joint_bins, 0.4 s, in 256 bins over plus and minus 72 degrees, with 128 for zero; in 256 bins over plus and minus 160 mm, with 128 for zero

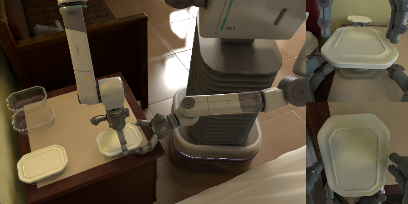R joints -11 122 -19 112 -73 32 -8, 433 -462 611, 0 0 -100, -91 -41 0, 116, tips 0 -70 145, 12 63 146, -12 63 146. L joints 57 -12 -93 71 144 23 -13, 417 -412 573, 39 -89 -23, -91 -40 0, 90, tips 0 57 145, 12 -53 146, -12 -48 146. Torso joints 92. Camera 1012 -318 1424, -68 -2 -73, -4 100 1

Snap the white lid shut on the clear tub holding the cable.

133 129 126 130 130 130 127 248 128 128 128 128 132 128 128 132 128 128 128 128 128 128 128 128 152 128 128 128 128 129 129 128 128 128 128
